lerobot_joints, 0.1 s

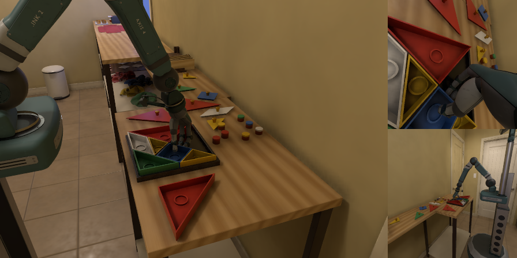R joints -7 34 122 7 -42, 494 39 26, -14 -42 -90, 68 61 -40, 24, tips 15 9 124, 20 47 121, 3 48 120. Torso joints 686. Base. Camera 266 -731 532, 29 83 -48, 94 -34 -1
{"j1.pos": -6.5, "j2.pos": 34.1, "j3.pos": 121.8, "j4.pos": 6.7, "j5.pos": -41.6, "grip.pos": 25, "thumb_x.pos": 15.3, "thumb_y.pos": 8.8, "thumb_z.pos": 124.1, "index_x.pos": 19.8, "index_y.pos": 46.6, "index_z.pos": 121.3, "middle_x.pos": 3.4, "middle_y.pos": 48.1, "middle_z.pos": 120.4, "t1.pos": 685.9, "forward.pos": 0.0, "left.pos": 0.0, "turn_left.pos": 0.0}

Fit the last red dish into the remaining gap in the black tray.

{"j1.pos": -6.6, "j2.pos": 34.1, "j3.pos": 121.8, "j4.pos": 6.7, "j5.pos": -41.5, "grip.pos": 18, "thumb_x.pos": 14.5, "thumb_y.pos": 14.1, "thumb_z.pos": 124.2, "index_x.pos": 20.6, "index_y.pos": 46.6, "index_z.pos": 120.8, "middle_x.pos": 4.3, "middle_y.pos": 48.3, "middle_z.pos": 119.6, "t1.pos": 685.9, "forward.pos": -0.1, "left.pos": 0.0, "turn_left.pos": 0.0}
